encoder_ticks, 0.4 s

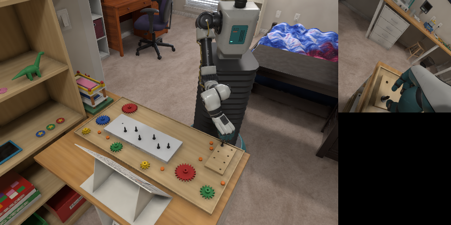R joints 31 -5 92 19 -92 -37, 562 -125 74, 0 0 -100, 72 69 0, 10, tips 15 29 124, 15 65 126, 6 44 74, -10 40 66, -21 40 59. Torso joints 330. Base. Camera 1316 -411 886, -76 2 -65, 2 100 1
2405,1990,3095,2269,1001,1628,10,15,29,124,15,65,126,6,44,74,-10,40,66,-21,40,59,330,0,0,2048

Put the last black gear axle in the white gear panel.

2396,1993,3085,2273,1020,1619,6,15,33,124,15,59,126,6,44,73,-10,40,66,-21,40,59,330,0,0,2048
